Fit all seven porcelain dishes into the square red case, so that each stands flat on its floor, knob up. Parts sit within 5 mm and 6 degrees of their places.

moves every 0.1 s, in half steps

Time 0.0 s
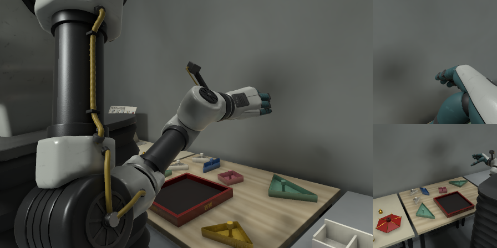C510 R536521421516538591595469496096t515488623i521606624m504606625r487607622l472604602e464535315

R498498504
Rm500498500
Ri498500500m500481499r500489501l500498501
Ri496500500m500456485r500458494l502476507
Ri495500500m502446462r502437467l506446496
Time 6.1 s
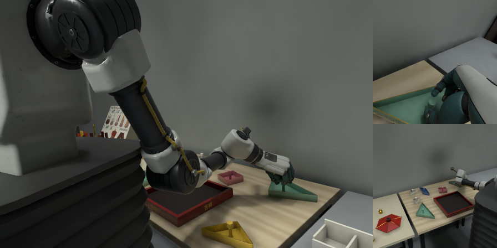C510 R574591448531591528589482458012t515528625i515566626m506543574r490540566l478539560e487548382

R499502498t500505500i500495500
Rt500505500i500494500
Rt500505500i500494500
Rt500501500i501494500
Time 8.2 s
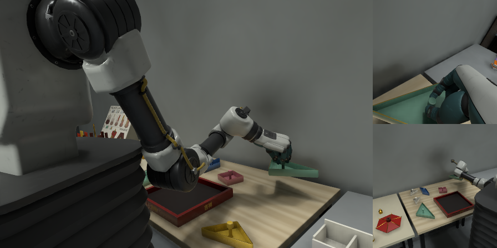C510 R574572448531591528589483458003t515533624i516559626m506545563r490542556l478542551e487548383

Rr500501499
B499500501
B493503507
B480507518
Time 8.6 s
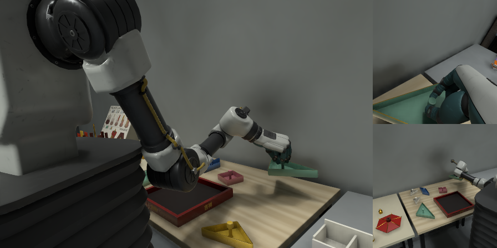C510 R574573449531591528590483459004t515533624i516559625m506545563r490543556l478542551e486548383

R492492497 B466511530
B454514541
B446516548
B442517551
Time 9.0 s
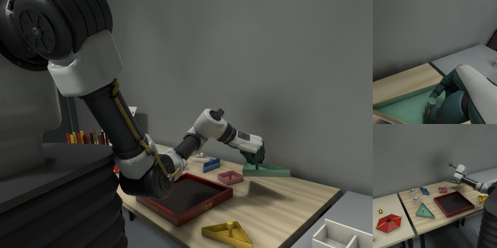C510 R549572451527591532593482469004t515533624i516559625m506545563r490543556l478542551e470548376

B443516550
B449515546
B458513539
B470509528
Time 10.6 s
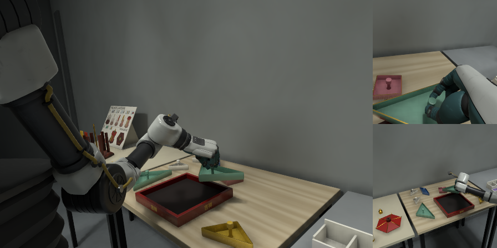C510 R515572451522591536597483485004t515533624i516559625m506545563r490543556l478542551e449548364

R493494499500494500500
R487492500500486500500
R478494504502472499500t503514496i501488496
R470494507503460501500
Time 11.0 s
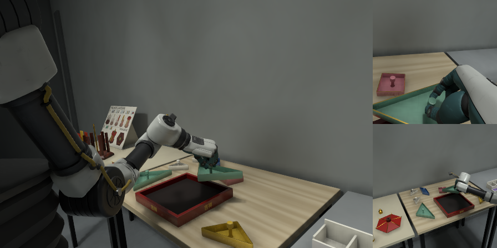C510 R513572452519591538598483493004t516533625i516559625m506545563r490543556l478542551e449549362

R466496507503452501500
R464494508503448501500
R462496509503448501500
R462494509503448501500
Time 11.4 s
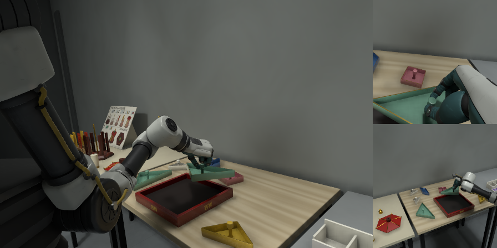C510 R506572454504590543595484526003t517534625i516559626m506545563r490543556l478542551e449552355

R462494509503448501500
R463494511503446501500
R463496511501446502500
R463494511501448502500
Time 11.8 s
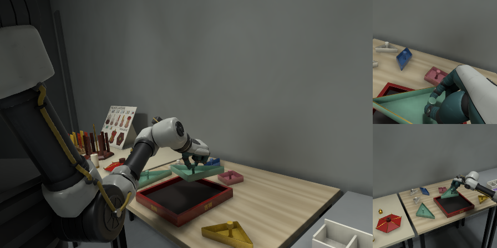C510 R499572455490590543583484554003t517534625i516559626m506545563r490543556l478542551e452553350

R463496511502448504500
R461496511502448504500
R462494513501446502500
R462494513501446502500t500513496
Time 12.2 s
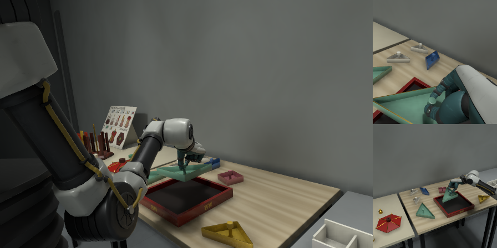C510 R490572458473589536556485581003t517534625i516559626m506545563r490543556l478542551e458552349

R464494512501448502500
R463498511500448504500
R464500512499450503500
R466502512499452503500
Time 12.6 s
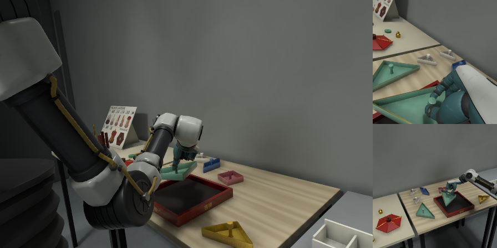C510 R484572460462589526529485595003t516534625i516559626m506545563r490543556l478542551e465549353

R473504508501464502500
R480506505501476502500
R489504501501488502500
R496500500
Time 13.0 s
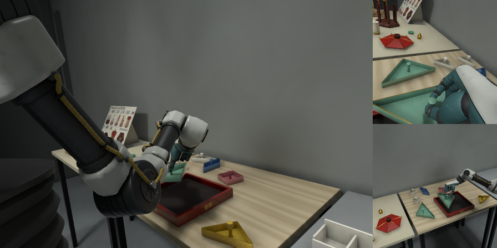C510 R479574462456588516507485599003t516534625i516559626m506545563r490543556l478542551e467546357

hold
R497496499
hold
R494496505500498500500
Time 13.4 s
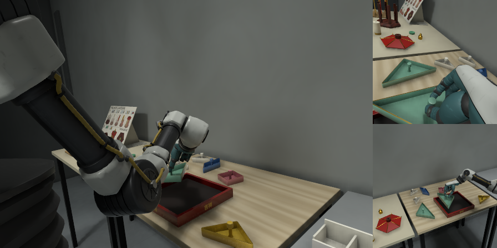C510 R479574462456588516506485599003t516534625i516559626m506545563r490543556l478542551e467546358

R488498512502496499500
R484502518502494499500
R484508518502494499500
R489516514502496499500
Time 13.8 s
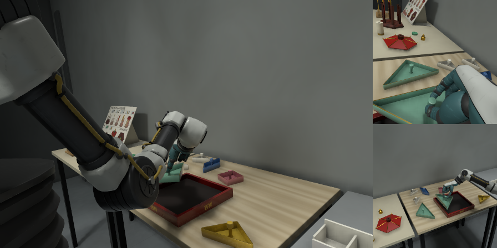C510 R477575464456588515504485599003t516534625i516559626m506545563r490543556l478542551e466545361

R494522507
R498528501
R498530496
R498530496
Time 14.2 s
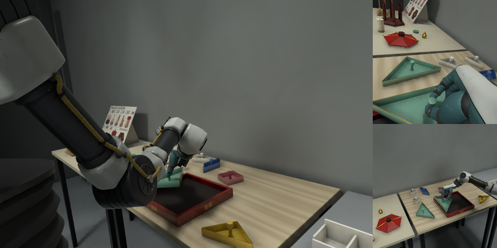C510 R477582466455588515502484599003t516534625i516559626m506545563r490543556l478542551e465545362

R497528499
R496524500
R495518503
R493514503
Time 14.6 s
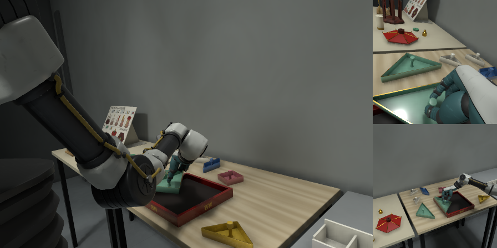C510 R477585466456588516502483599004t516533625i516558625m506545563r490543556l478542551e465545362

R493514503
hold
R495510503
hold
hold
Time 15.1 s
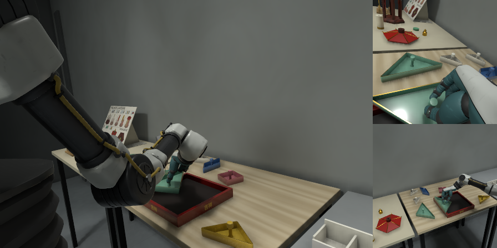C510 R476586466456588516502483599004t516532625i516557625m506545563r490543556l478542551e465545363

R494496501
R495480503
R495458503
R498440501t501515495
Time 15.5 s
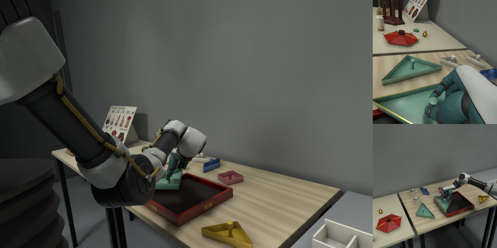C510 R476582467456588515502484599004t515533625i516558625m506545563r490543556l478542551e464545363

R498436496
R498446496
R498466496
hold
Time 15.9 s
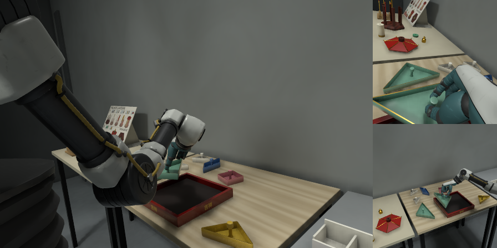C510 R476574466456588516502484599003t515534624i516559626m506545563r490543556l478542551e465545363

hold
hold
R518492481495496498500
R533490467491494495500
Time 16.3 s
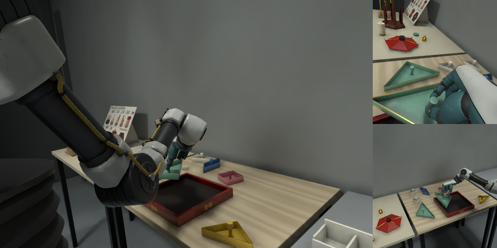C510 R477574466456589514502485599003t515534624i516559626m506545563r490543556l478542551e466544362

R532490470492496497500
hold
hold
hold
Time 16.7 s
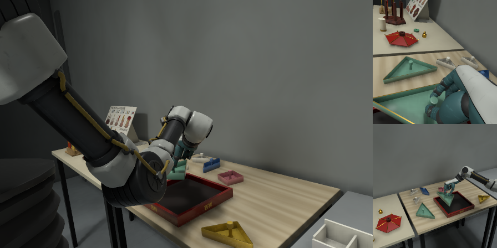C510 R481573462457589510500489599003t515534624i516559626m506545563r490543556l478542551e470544361

hold
hold
R499504498
R499512498
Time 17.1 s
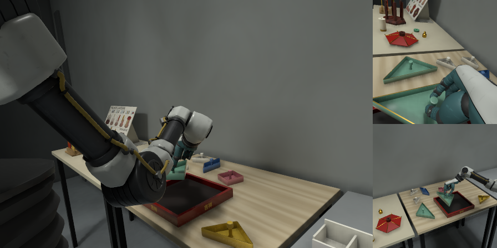C510 R481574462457590510500489599003t515534624i516559626m506545563r490543556l478542551e470544361

R498522496
R497524497
R497526499
R497526499
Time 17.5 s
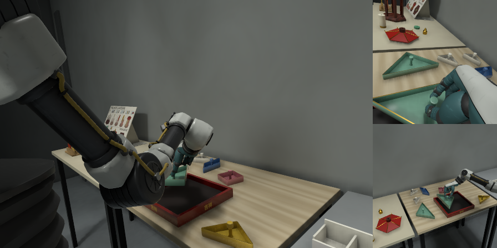C510 R481580462456589510500489599003t515534624i516559626m506545563r490543556l478542551e469544361

R499518498
hold
hold
hold
R497506499t501512496i502487495
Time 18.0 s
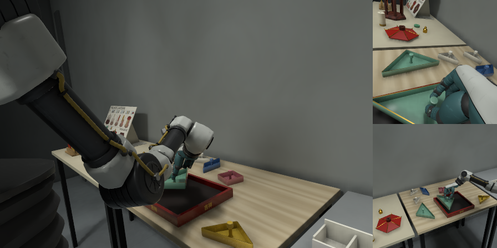C510 R481582462456589510500489599003t515534624i516559626m506545563r490543556l478542551e469544361

R497518499
R496518502
R495510503
R495502503
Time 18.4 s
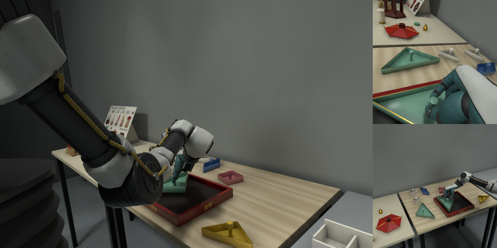C510 R481585462457589510500489599003t515534624i516559625m506545563r490543556l478542551e468544361

R495500503
hold
hold
hold
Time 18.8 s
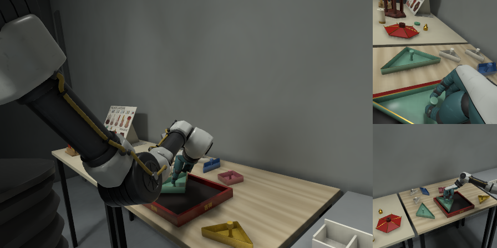C510 R481586463457590510500489599003t515534624i516559625m506545563r490543556l478542551e468544362

Rt501510497i502491497
Rt500503499i500497499
R497492499t500499500i500501500
R497490499t500497500i499503500
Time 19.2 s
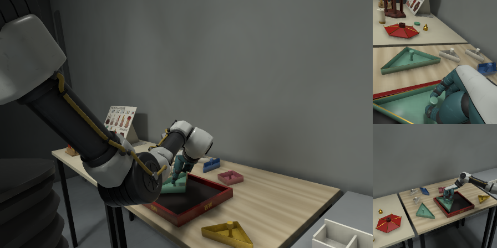C510 R481586463457589510500489599005t515533624i516560626m506545563r490543556l478542551e468544362

R498478496t500495500i499504500
R504468489499496498500t500488500i499512500m500498503r500500503l501498503
R518464463498480492500t500491500i500510500m500497505r500499503l501497504
R535470433499462487500m500499507r500498507l500499504
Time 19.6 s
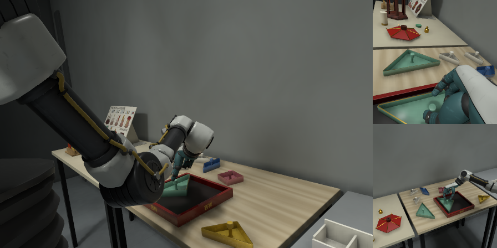C510 R482581460458590508495489599019t515523624i515570625m506543566r490542558l479540553e470544361

R548482409499450483500m500500506r500499503l500499502
R553490400501444482500m500501506r500500502l500500502
R552494399502442481500r500500502
R550496399502440481500l501500502
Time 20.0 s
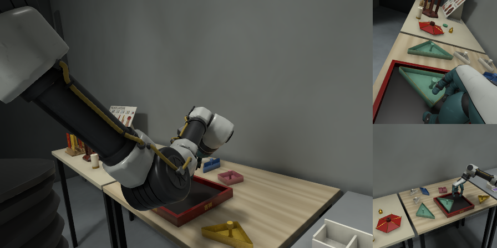C510 R491579444467594497465491593021t515521624i515572626m506543573r490541562l478540556e483541352

R550496399505440482500r500500502
R552496399507440481500r500500502l500500502
R553496396508442483500r500500502l500500502
R553496396510442484500
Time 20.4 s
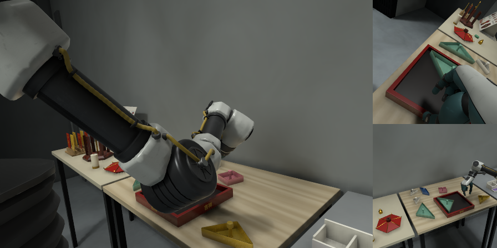C510 R502579425482598490431495572021t515521624i515572626m506543574r490541565l478540558e493537343

R552496394511442486500
R550496395512442488500
R550498399515442489500
R547502407513446490500
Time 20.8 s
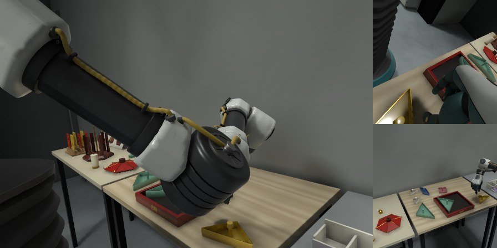C510 R514579402496600495406498535021t515521624i515572626m506543574r490541565l478540559e502530330

R534512431510460493500
R520518458505476497500
R507514481502490499500
hold
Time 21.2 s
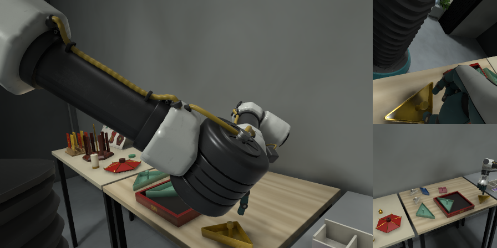C510 R519582393500600500401500516021t515521624i515572626m506543574r490541566l478540559e505526324

hold
R497498499
hold
R496506502t500505500i500495500
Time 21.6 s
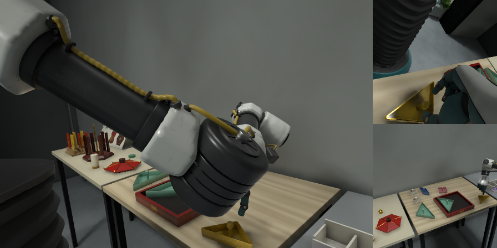C510 R520582392500600500401500516021t515521624i515572626m506543574r490541566l478540559e505527324

R495520504
R494530505t500505500i500495500
R495534504t500504500i500494500
R496528502t500504500
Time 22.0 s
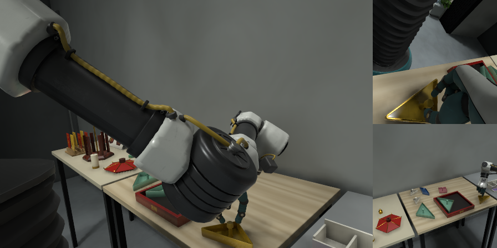C510 R519588393500600500401500516012t515527624i515566626m506543574r490541566l478540559e502530327

R497516499502500499500t500504500i500494500
R499506498t500504500i500494500
Rt500504500i501494500
Rt500504500i500499500
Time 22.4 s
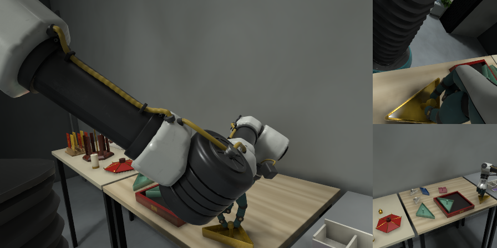C510 R519591393500600500401500516005t515532625i516560626m506543574r490541566l478540559e501531327

Rt500502499i501496499
Rt500507498i501491497m500500499r500500499l501500499
Rt501511496i502486495m500500497r500500497l501500497
Rt501513496i502486495
Rt501513496m500500497r500500497l501500497
R497488499m500500497r500500497
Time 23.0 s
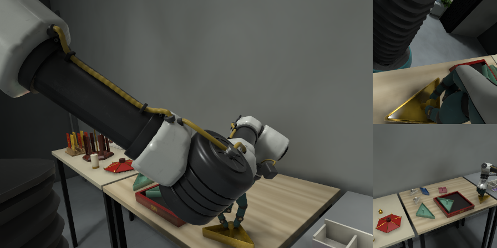C510 R519591393500600500401500516003t515532624i516558625m506544571r490541562l479540556e501531327

R497474499m500500497l500500498
R497450499m500500497r500500497l500500498
R497424499
R498414501m500500497r500501497l500501498
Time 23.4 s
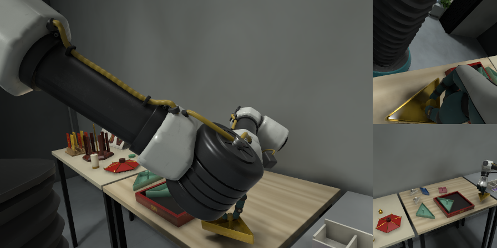C510 R519585393500600500401500516003t515532624i516558625m507544568r490540559l479540554e505527324

R497420499
R497442499m500500497l500501498
R497468499m500500497r500501499l500501499
hold
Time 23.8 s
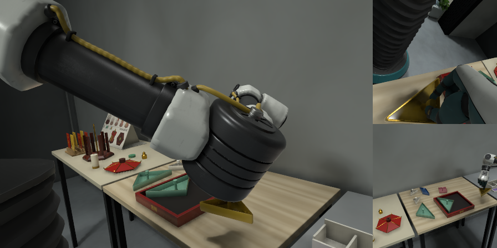C510 R519572393500600500401500516003t515532624i516558625m507544564r490542557l478541551e510520322

Rm500501499r499501499
hold
B500500501
B504504510
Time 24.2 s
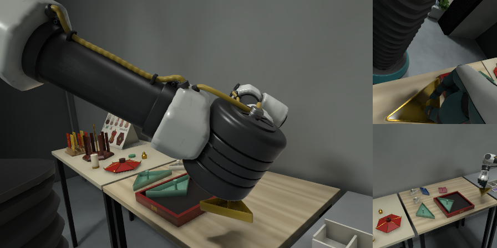C510 R519572394500600500401500516004t515532624i516558625m507545563r490542556l478541551e510520322

B510510527
B516517545
B520522556
B522524560
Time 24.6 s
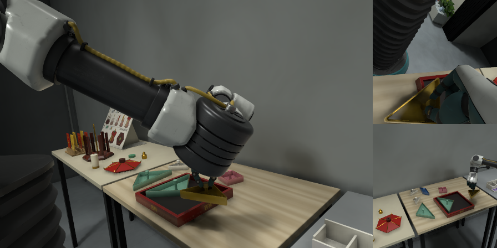C510 R503572419500600501400500502004t515532624i516558625m507545563r490542556l478541551e505521343

B521522555
B516517543
B509510526
hold
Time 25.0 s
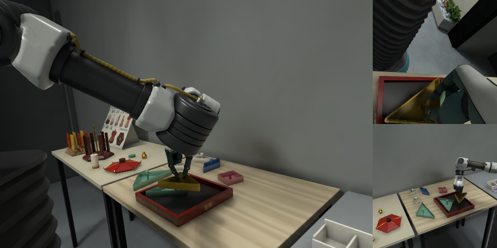C510 R488572438500600500400500491004t515532624i516558625m507545563r489542556l478541551e497520365

hold
hold
hold
hold
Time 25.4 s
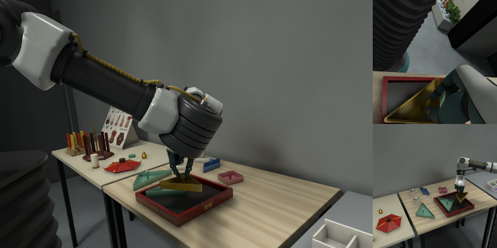C510 R489572436500600501400500491004t515532624i516558625m507545563r489542556l478541551e497520365

hold
hold
hold
hold
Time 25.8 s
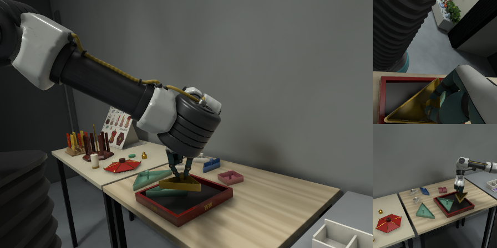C510 R489572437500600500400500491004t515532624i516558625m507545563r489542556l478541551e497520365

R503496506500506500500
R511496514500516500500t502513496i502488496r500501499
R522496528500532500500
R532496539500544500500
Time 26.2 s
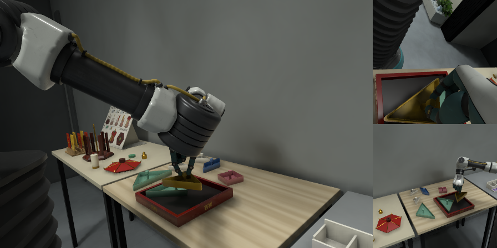C510 R492572440500600500400500506004t516533624i516558626m507545563r490543556l478542551e497520366

R535496544500552500500
R534496542500556500500
R532496539500558500500
R531494533500560500500
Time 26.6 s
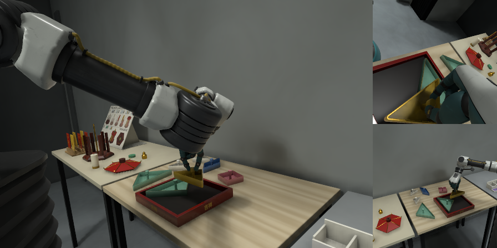C510 R498572448499600500407499537004t516533624i516558626m507545563r490543556l478542551e498519366

R528496527502560500500
R523496524502560498500
R518496519502558500500
R513494516500558500500
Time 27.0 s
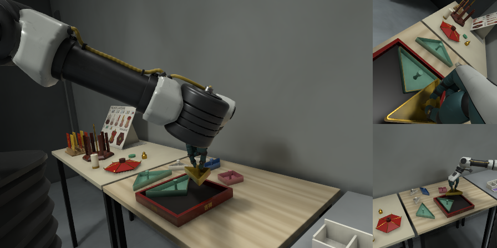C510 R504572453499600500433499574004t516533624i516558626m507545563r490543556l478542551e501515361

R512496510500558500500
R509496506500558500500
R506496501500560500500
R501496496502560500500
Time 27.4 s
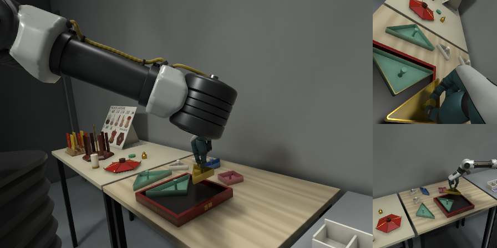C510 R506572455499600500467500594004t516533624i516558626m507545563r490543556l478542551e504511355

R496496491502560500500
R491496485500558500500
R488498482500560500500
R486498478500560500500
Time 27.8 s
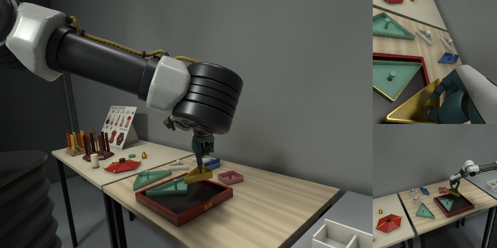C510 R504572452500600501505499600004t516533624i516558626m507545563r490543556l478542551e505508348

R483498473502560500500
R478496470502560500500
R475496464502560500500
R474496460500560502500
